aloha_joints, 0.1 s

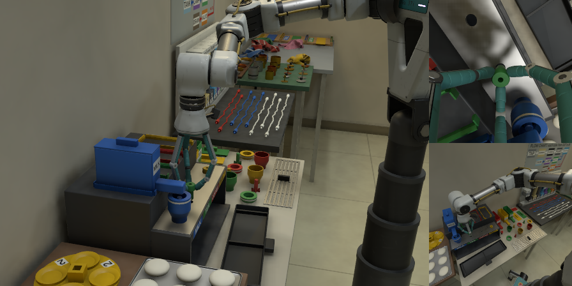R joints 78 19 -97 90 78 -80 -23, 589 2 187, 0 0 -100, -9 100 0, 19, tips 0 -15 199, 13 8 199, -15 9 199. Torso joints 463. Base. Camera 765 1079 742, -20 -91 -37, -98 20 3
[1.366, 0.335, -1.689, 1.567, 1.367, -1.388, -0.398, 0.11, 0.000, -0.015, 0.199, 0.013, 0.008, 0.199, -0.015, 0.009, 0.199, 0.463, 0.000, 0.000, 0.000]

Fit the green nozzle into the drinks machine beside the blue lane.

[1.363, 0.329, -1.690, 1.556, 1.366, -1.385, -0.403, 0.03, 0.000, 0.001, 0.193, -0.010, -0.006, 0.188, 0.010, -0.005, 0.188, 0.463, 0.000, 0.000, 0.000]
